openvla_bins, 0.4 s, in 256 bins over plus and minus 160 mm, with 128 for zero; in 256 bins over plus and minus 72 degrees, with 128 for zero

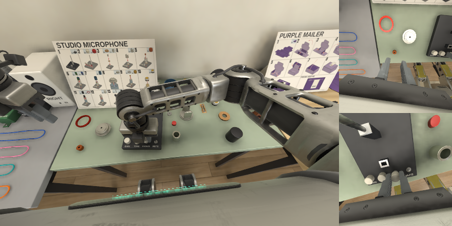R -94 101 442, 0 57 82, 100 1 0, 21. L -369 14 336, 0 57 82, 99 13 -9, 28. Base. Head -6 55. Camera 475, 0 -57 -82

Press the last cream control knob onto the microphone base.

128 132 134 128 128 128 0 128 128 128 128 128 128 65 128 128 128 128 128
